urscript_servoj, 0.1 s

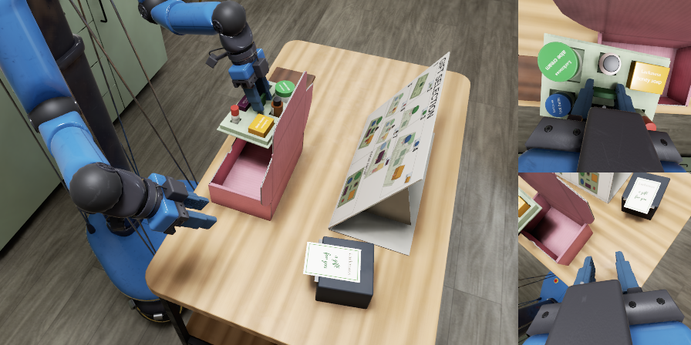R joints 34 4 107 43 -99 -66, 495 -314 209, 47 49 -73, 71 -71 -2, 36. L joints -25 -1 114 -7 -94 18, 461 69 163, 34 -3 -94, -10 -100 0, 35. Torso joints 845. Base. Camera 776 -691 880, -25 58 -77, 93 37 -2
servoj([0.5926, 0.0735, 1.8729, 0.7498, -1.7298, -1.1591]) # right
rq_move(158) # right
servoj([-0.4291, -0.0258, 1.9917, -0.1151, -1.6349, 0.3058]) # left
rq_move(159) # left
set_torso([0.845])
set_base([0.000, 0.000, 0.0000])

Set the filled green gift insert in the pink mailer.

servoj([0.5403, 0.1596, 1.7498, 0.8661, -1.7731, -1.2588]) # right
servoj([-0.5678, 0.0300, 1.9166, -0.1699, -1.6322, 0.4784]) # left
rq_move(186) # left
set_base([0.000, 0.000, -0.0002])
